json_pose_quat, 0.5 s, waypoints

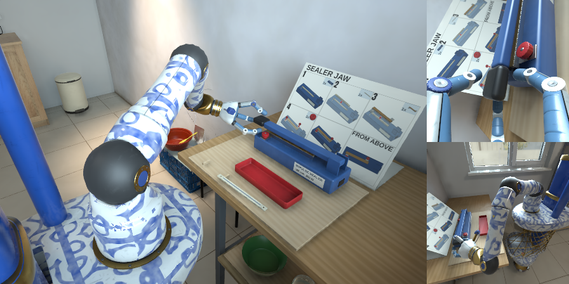R 638 209 858, 67 -69 -26, -19 18 -97, 55, tips 0 -36 147, 31 17 146, -31 18 147. Base. Camera -44 -425 1355, 50 68 -54, 80 -60 -1
{"arm": {"position": [0.638, 0.209, 0.858], "rotation": [0.228, -0.301, 0.735, -0.563], "gripper": 0.055, "thumb": [0.000, -0.036, 0.147], "index": [0.031, 0.017, 0.146], "middle": [-0.031, 0.018, 0.147]}, "base": [0.000, 0.000, 0.000]}

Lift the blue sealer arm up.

{"arm": {"gripper": 0.034, "thumb": [0.000, -0.023, 0.145], "index": [0.019, 0.012, 0.145], "middle": [-0.019, 0.012, 0.145]}}
